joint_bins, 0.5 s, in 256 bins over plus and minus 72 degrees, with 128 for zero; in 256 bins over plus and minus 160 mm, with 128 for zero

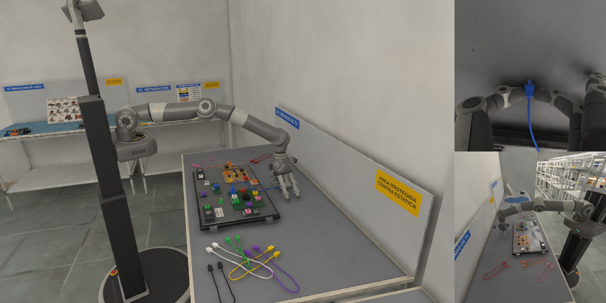R joints 22 82 -30 40 11 72 35, 688 -419 7, -1 -6 -100, -13 -99 6, 11, tips 0 -19 157, 30 110 169, 0 15 159, -30 110 169. Torso joints 881. Base. Camera -149 -1444 739, 43 83 -36, 87 -48 -6

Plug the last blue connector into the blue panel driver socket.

126 121 127 136 128 128 128 0 128 129 128 128 127 129 128 127 128 128 127 129 128 128 128 128
